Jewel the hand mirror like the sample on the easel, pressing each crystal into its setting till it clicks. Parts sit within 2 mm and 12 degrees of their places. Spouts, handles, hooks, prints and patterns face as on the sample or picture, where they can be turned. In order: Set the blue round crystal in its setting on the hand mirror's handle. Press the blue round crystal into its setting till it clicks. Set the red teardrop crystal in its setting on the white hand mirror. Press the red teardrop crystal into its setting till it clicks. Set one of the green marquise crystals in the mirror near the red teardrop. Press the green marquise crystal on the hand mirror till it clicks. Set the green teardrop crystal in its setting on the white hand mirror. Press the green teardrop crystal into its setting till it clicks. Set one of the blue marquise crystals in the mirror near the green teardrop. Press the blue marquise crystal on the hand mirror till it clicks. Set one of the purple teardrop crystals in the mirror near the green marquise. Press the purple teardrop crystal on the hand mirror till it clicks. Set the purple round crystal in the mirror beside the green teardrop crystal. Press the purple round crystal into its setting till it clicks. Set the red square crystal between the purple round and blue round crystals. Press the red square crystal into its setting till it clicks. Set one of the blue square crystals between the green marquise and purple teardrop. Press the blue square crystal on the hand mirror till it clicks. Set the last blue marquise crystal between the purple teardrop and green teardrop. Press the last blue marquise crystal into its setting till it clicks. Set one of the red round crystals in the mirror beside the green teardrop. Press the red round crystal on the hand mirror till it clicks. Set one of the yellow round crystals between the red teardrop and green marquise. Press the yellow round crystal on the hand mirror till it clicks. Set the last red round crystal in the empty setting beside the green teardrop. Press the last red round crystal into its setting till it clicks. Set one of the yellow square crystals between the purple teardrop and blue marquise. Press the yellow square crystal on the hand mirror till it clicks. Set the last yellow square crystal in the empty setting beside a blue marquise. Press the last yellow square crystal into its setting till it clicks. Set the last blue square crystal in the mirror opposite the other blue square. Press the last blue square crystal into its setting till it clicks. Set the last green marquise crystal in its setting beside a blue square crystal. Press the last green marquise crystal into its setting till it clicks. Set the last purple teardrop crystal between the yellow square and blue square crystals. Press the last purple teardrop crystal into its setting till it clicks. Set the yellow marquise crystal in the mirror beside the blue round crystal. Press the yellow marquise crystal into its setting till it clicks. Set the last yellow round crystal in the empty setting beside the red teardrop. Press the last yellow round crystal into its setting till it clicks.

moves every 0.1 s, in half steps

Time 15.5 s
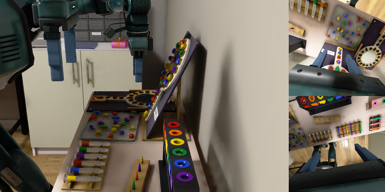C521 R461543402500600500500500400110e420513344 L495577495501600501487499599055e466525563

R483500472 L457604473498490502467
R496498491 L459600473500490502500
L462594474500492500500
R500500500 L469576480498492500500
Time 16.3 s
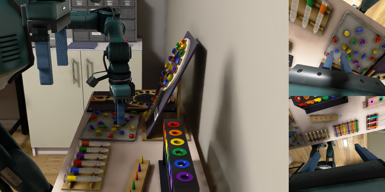C521 R459543398500600500500500400110e417515342 L483608486500600500477500597022e468541559

hold
hold
L504514501
L508530502
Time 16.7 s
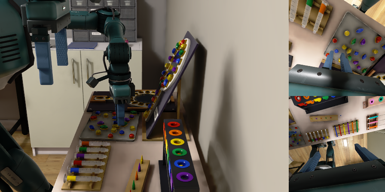C521 R459543399500600500500500400110e417515342 L483609487500600500477500597022e468541559

L508536502
L504532501
L502520500e501506494
L500512500e500500498
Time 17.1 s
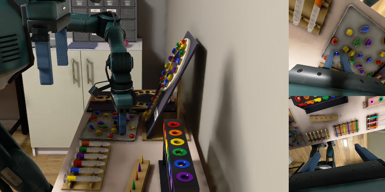C521 R459543399500600500500500400110e417515342 L484616487500600500477500597022e468544558

L500506500e500500500
L500504500e500502500
Le500502498
L500500498500500500478
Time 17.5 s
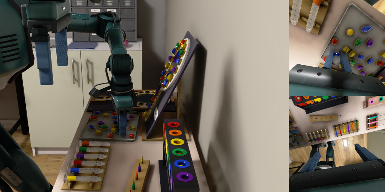C521 R459543399500600500500500400110e417515342 L484617487500600500477500597022e468544558

hold
hold
hold
hold
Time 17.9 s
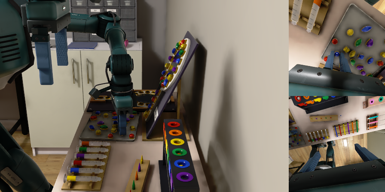C521 R459543399500600500500500400110e417515342 L484617487500600500477500597016e468544558

hold
L500498500
L500488500
L499476504
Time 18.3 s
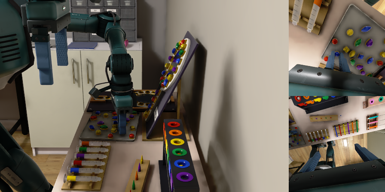C521 R459543399500600500500500400110e417515342 L484616487500600500477500597015e468544558

L496468518500496500500
L491466535500490500500
L486474558500484500500
L482482580502478500500
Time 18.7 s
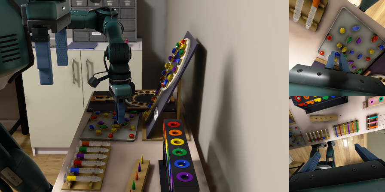C521 R459543398500600500500500400110e417515342 L482609494500600500470500595015e465540566

L477490595502476500500
L475496603500478500500
L474500609500478502500
L472500609500478502500e414486582
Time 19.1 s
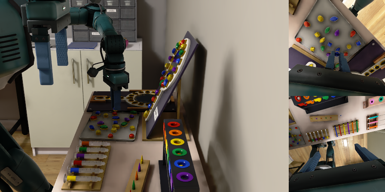C521 R459543399500600500500500400110e417515342 L477608516500600500454500589015e450539585

L472500607502478500500
L474500607502478500500
L474502609502476500500
L475502605500478500500
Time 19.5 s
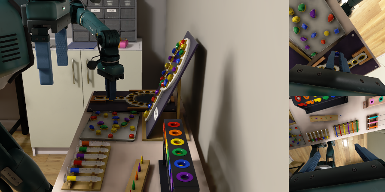C521 R459543399500600500500500400110e417515342 L470608540500600500439500579015e428537600

L479504594500480500500
L482508578502482500500
L486510556502488500500
L491510535500492500500
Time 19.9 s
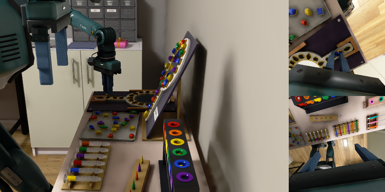C521 R459543399500600500500500400110e417515342 L466609557500600500429500571015e411537605

L497506516
hold
hold
L500510498502500500500
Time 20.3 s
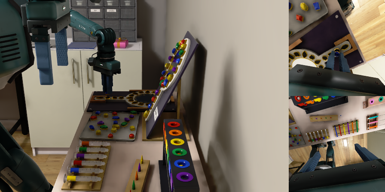C521 R459543399500600500500500400110e417515342 L466610559500600500428500570015e409537606

L498518500
L498518500
L500514500
L500512500
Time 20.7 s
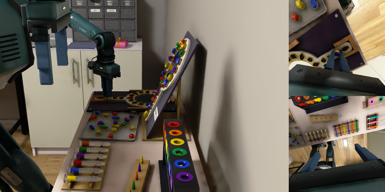C521 R459543399500600500500500400110e417515342 L465614559500600501428499569015e411537605

L498514500
L498516502
L496520501
L496520501
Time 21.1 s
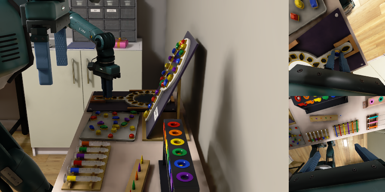C521 R459543398500600500500500400110e417515342 L465614559501600501428500570015e410537605

hold
hold
L496522501
L493526503
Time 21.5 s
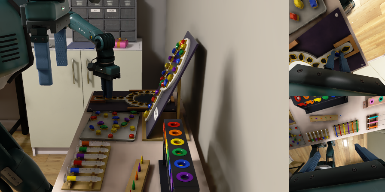C521 R459543398500600500500500400110e417515342 L465615559501600501428500570015e410538605

L493526503
L493526503
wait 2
L496518501
L498510500
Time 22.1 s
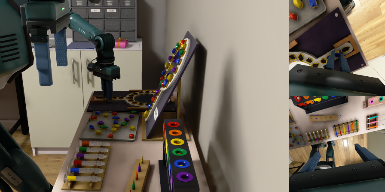C521 R459543398500600500500500400110e417515342 L465615559501600501428500570015e410538605

L500506500
L500502500500500502510
L500502500500500502506
hold
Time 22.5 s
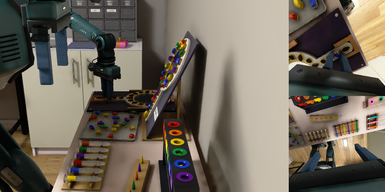C521 R459543399500600500500500400110e417515342 L465615559499600501428499569021e411538605

hold
L500498500
L500488500
L502478500
L502482500
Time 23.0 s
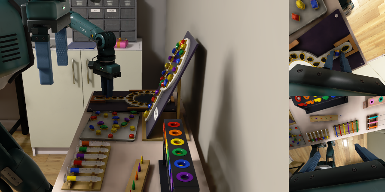C521 R459543399500600500500500400110e417515342 L466612559500600501428499570021e410537605

hold
hold
L500500500502500500479
hold
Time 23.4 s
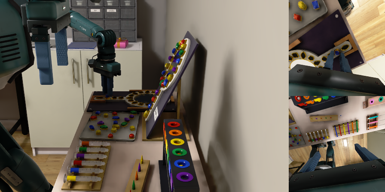C521 R459543399500600500500500400110e417515342 L466612560499600501428499569015e410537605

hold
hold
L500502500
L500508500
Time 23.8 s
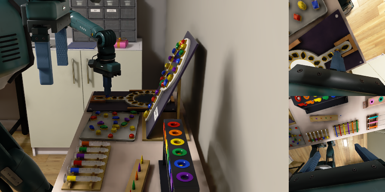C521 R459543399500600500500500400110e417515342 L466612559499600501428499569000e411537605

L498516502
L496518501
L495524503
L493528503
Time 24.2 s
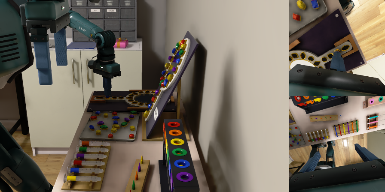C521 R459543398500600500500500400110e417515342 L466612559500600502428499570000e411537605

L493530503
hold
hold
L495520503
L498512502
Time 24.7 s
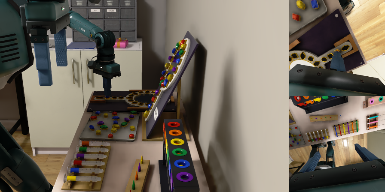C521 R459543398500600500500500400110e417515342 L466613559500600501428499570000e410537605

L500506500500500502500
L500500500
L500490500
L500480498500500500522
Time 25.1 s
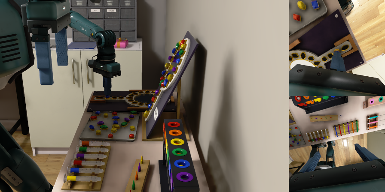C521 R459543399500600500500500400110e417515342 L466611559500600501428499570000e410537605

L497478485500506500500
L494482468500514500500
L491490445500524500500
L486498428498530500500e551496488
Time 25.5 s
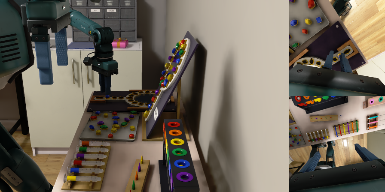C521 R459543399500600500500500400110e417515342 L464608550500600501438499579022e414537605

L483500413498532500500e568498477
L481500402500532500500e584504470
L480504398500534502500e594508460
L481504404500532502500
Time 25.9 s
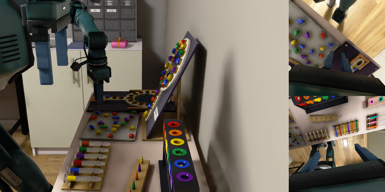C521 R459543398500600500500500400110e417515342 L460608529500600501460499592022e431538598

L483512413498528500500
L486520428498524500500
L490520449498518500500
L494516468498512500500
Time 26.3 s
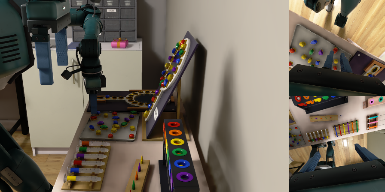C521 R459543398500600500500500400110e417515342 L458612515500600501475500597022e447541588

L497510485
L498504498500502500500
hold
L500500500
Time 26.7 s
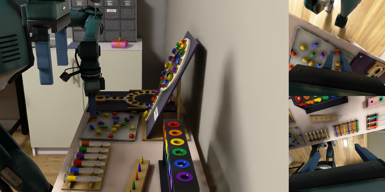C521 R459543399500600500500500400110e417515342 L457613514500600501477500597022e448542586

L502502500
L502510500
L500518502
L500518502500500502500
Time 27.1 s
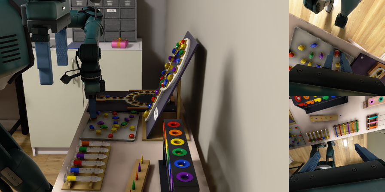C521 R459543399500600500500500400110e417515342 L458615514500600501477499597022e448543586

L500512500
L500508500
L500504500500500500478
hold
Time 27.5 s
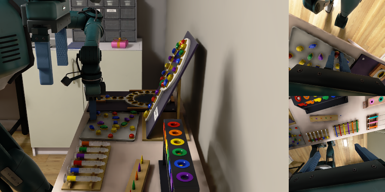C521 R459543399500600500500500400110e417515342 L458617514499600500477500597015e448544586

hold
hold
L500498500
L500488500
L502478502
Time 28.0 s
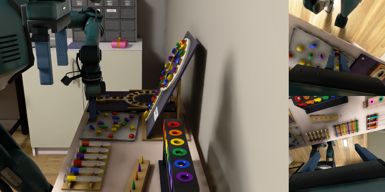C521 R459543399500600500500500400110e417515342 L458616514499600500477500597014e448544586

L514470511
L531466520500504500500
L554472535500508500500
L572482549500508498500e478474518
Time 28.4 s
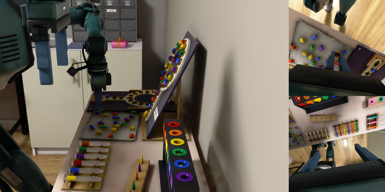C521 R459543398500600500500500400110e417515342 L464609519499600500480500598014e445539590

L586492558500508498500e481482514
L595498564500508500500
L596500569500510500500
L597500567500510498500
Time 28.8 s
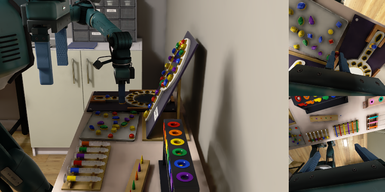C521 R459543399500600500500500400110e417515342 L484608533499600500486500599014e442537592

L599500567502510498500
L599502567502510498500
L599502567500510498500
L595502564500508498500
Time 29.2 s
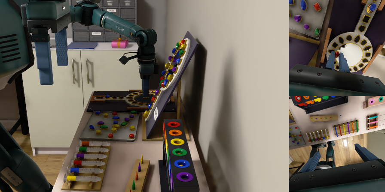C521 R459543399500600500500500400110e417515342 L505608548499600500493500600014e445538589

L584504558500508498500
L572508547500508498500e533502470
L550512533
L531510519502504498500
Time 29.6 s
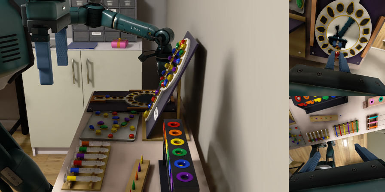C521 R459543399500600500500500400110e417515342 L521609559500600500498500600014e452538583

L513506509
L504502503
hold
hold
hold
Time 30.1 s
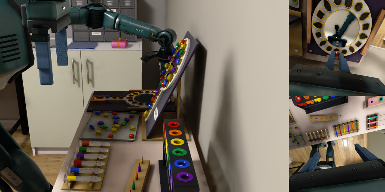C521 R459543399500600500500500400110e417515342 L522610560500600501499499600014e453539582

L498508498
L498516498498498502500
L500518498
L502512498
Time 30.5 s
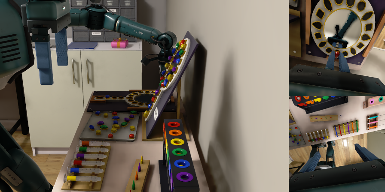C521 R459543399500600500500500400110e417515342 L522613560499600499498501600014e453540582

L500506500
L500504500500500500510
L500502500500500500506
hold
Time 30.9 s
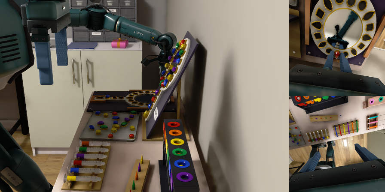C521 R459543399500600500500500400110e417515342 L522614560500600500498500600020e453541581

hold
hold
L500492500
L502484500
L504486501
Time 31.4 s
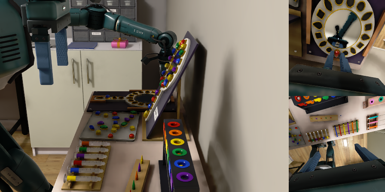C521 R459543399500600500500500400110e417515342 L523612560499600500498500600020e453540582

L504492501
hold
hold
L500500500500500500480
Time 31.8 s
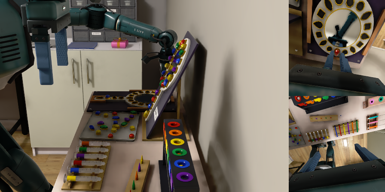C521 R459543399500600500500500400110e417515342 L523611560500600500498500600019e453540582

hold
hold
hold
L500502500
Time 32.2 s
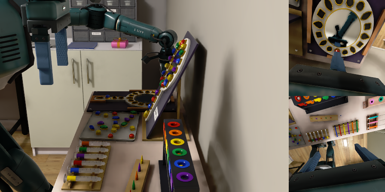C521 R459543399500600500500500400110e417515342 L523611560499600499498501600000e453540582

L498510500
L496518501
L496522501
L493530503
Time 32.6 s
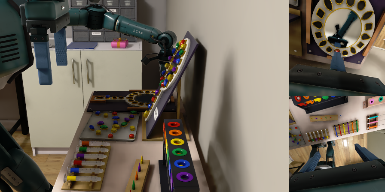C521 R459543398500600500500500400110e417515342 L523612560501600499498501600000e453540582

L493534503
L493538505
L491540504
hold
hold
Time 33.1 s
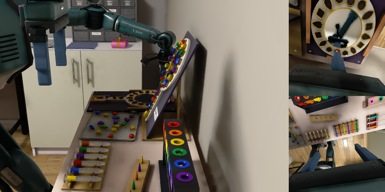C521 R458543398500600500500500400110e417515342 L523612560502600499498501600000e453541582

L495526503
L498514502
L500508500
L500500500
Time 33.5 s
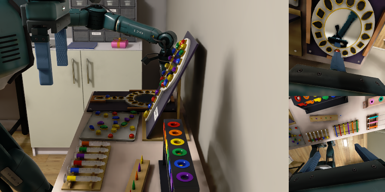C521 R459543398500600500500500400110e417515342 L523612560500600500498500600000e453540582

L500490500
L498480498500500500522
L490478488500502500500
L478482477500504500500
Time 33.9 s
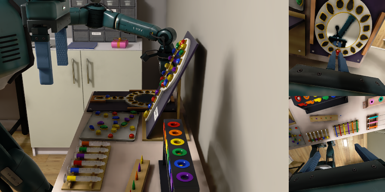C521 R459543399500600500500500400110e417515342 L521609558500600500499500600014e453539582

L463492460500504500500
L450498445500506500500
L440500435500508500500
L433500427500508500500
